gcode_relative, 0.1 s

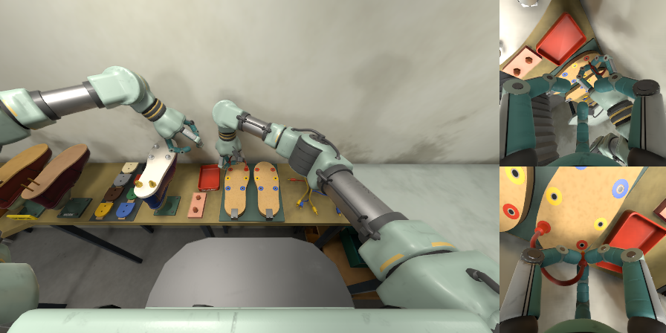R 566 85 66, 2 5 -100, 1 100 5, 7, tips 0 -11 131, 10 6 132, -10 6 132. L 537 188 197, 13 -45 -88, 99 -4 16, 37, tips 0 26 133, 23 -14 132, -23 -13 133. Base. Head 0 49. Camera 105 2 582, 66 0 -75, 0 -100 0

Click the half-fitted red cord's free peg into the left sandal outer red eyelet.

T1 G91 G1 X-0.2 Y0.4 Z0.1 A0.0 B0.0 C0.0 S0.0
T2 G91 G1 X0.0 Y0.5 Z-0.1 A0.0 B0.0 C0.0 S37.7
